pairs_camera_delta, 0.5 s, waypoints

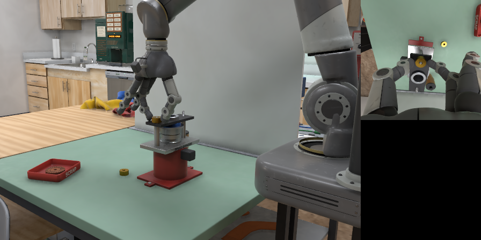R -66 -18 1038, -1 98 22, -82 -14 56, 32, tips 0 -29 175, 30 112 167, 0 27 178, -30 113 167. Camera 415, 1 -98 -22

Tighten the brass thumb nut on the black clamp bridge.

position x=+1 y=-5 z=-1 rotation rx=+0.2 ry=-54.2 rz=-12.3 grip=+1 thumb thumb_x=+0 thumb_y=-1 thumb_z=+0 index index_x=+0 index_y=+11 index_z=-10 middle middle_x=+0 middle_y=+0 middle_z=+0 ring ring_x=+0 ring_y=+6 ring_z=-5
